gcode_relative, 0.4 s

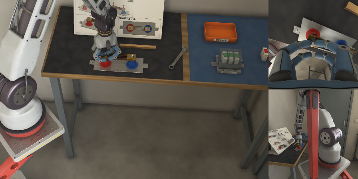R 704 77 910, 0 0 -100, 94 -35 0, 10, tips 18 -13 131, 18 13 131, -18 12 131, -18 -12 131. Base. Camera 66 -836 2095, 41 46 -78, 77 -63 3

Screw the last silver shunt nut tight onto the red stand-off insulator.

G91 G1 X0.0 Y0.0 Z0.0 A0.0 B0.0 C0.0 S0.0
M100 (thumb) 0.0 16.4 -11.9
M100 (index) 0.0 -25.6 -18.7
M100 (middle) 0.0 -24.0 -16.7
M100 (ring) 0.0 24.5 -17.1
